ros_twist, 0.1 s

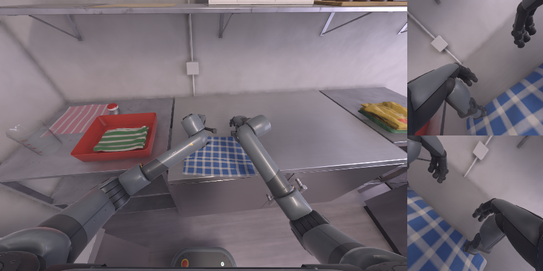R 660 -168 50, 24 3 -97, 96 14 24, 66, tips 16 6 124, 27 88 125, 6 89 125, -16 89 121. L 676 15 48, 25 -2 -97, -96 10 -25, 66, tips 16 -6 124, 27 -88 125, 6 -88 124, -16 -89 121. Base. Head 0 46. Camera 132 0 558, 70 0 -72, 0 -100 0

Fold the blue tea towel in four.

right_twist: {linear: {x: 0.000, y: 0.000, z: 0.000}, angular: {x: 0.00, y: 0.00, z: 0.00}}
right_gripper: {position: 0.066}
right_thumb: {thumb_x: 0.000, thumb_y: 0.000, thumb_z: 0.000}
right_index: {index_x: 0.000, index_y: 0.000, index_z: 0.000}
right_middle: {middle_x: 0.000, middle_y: 0.000, middle_z: 0.000}
right_ring: {ring_x: 0.000, ring_y: 0.000, ring_z: 0.000}
left_twist: {linear: {x: 0.008, y: -0.002, z: 0.003}, angular: {x: 0.00, y: 0.00, z: 0.00}}
left_gripper: {position: 0.066}
left_thumb: {thumb_x: 0.000, thumb_y: 0.000, thumb_z: 0.000}
left_index: {index_x: 0.000, index_y: 0.000, index_z: 0.000}
left_middle: {middle_x: 0.000, middle_y: 0.000, middle_z: 0.000}
left_ring: {ring_x: 0.000, ring_y: 0.000, ring_z: 0.000}
cmd_vel: {linear: {x: 0.000, y: 0.000}, angular: {z: 0.00}}
head: {pan: 0.00, tilt: 0.00}
